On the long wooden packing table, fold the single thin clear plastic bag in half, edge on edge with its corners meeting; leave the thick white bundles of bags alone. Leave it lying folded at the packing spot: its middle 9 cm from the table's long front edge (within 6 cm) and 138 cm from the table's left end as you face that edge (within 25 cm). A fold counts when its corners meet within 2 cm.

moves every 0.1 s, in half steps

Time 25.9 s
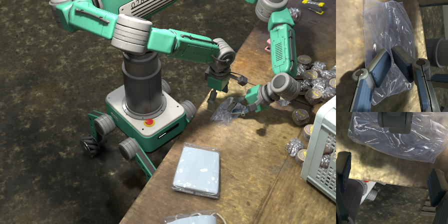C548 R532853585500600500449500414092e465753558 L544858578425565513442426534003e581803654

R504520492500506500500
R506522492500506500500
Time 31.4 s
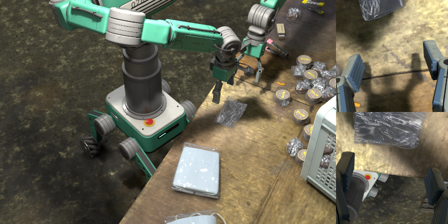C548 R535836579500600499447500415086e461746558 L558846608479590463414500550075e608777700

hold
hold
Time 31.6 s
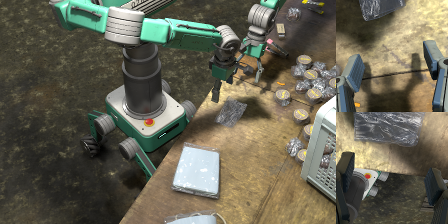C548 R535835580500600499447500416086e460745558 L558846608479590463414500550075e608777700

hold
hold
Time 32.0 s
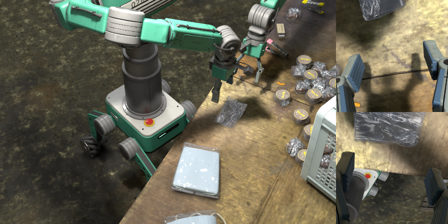C548 R535835580500600500447500416086e461746558 L558846608479590463414500550075e608777700

hold
hold
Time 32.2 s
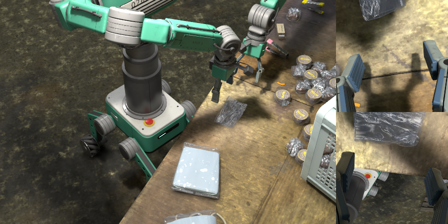C548 R535835580500600500447500416086e461746558 L558846608479590463414500550075e608777700

hold
hold
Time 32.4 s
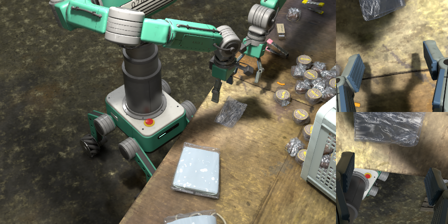C548 R535835580500600500447500416086e461746558 L558846608479590463414500550075e608777700

done
